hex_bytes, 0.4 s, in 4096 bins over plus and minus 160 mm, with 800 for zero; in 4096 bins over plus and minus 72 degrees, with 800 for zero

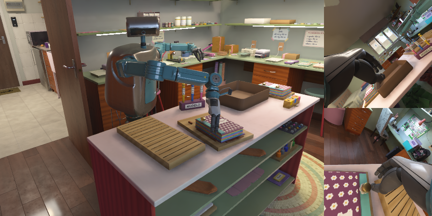R 232 491 938, 0 100 -1, -18 -1 -98, 28, tips 14 28 123, 21 71 126, 4 71 125. L 313 346 1893, 25 74 -62, -27 67 69, 14, tips 15 -32 124, 21 -61 126, 4 -61 125. Base. Camera 1385, -1 38 93, 100 3 0

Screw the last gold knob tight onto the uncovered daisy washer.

8B06B07FC7FE8057F2A078147EE811800800800800800800800800800800800800DB0800800800800800800800800800800800800
